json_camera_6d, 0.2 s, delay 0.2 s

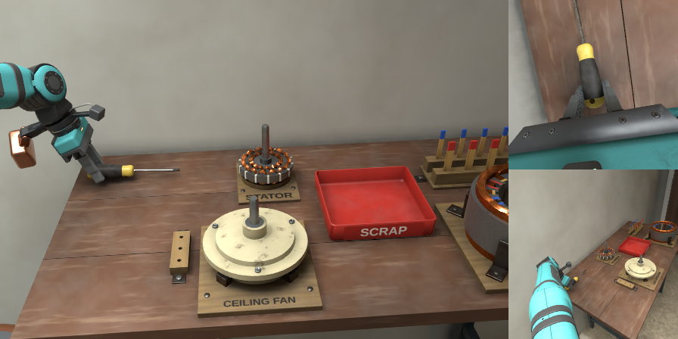R -346 5 1158, 39 76 52, 10 53 -84, 32. Camera 639, -3 -84 -53
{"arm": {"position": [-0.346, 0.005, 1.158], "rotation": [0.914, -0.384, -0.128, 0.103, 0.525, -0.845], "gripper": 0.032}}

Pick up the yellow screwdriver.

{"arm": {"position": [-0.339, -0.037, 1.124], "rotation": [0.948, -0.277, -0.160, 0.048, 0.617, -0.785], "gripper": 0.022}}
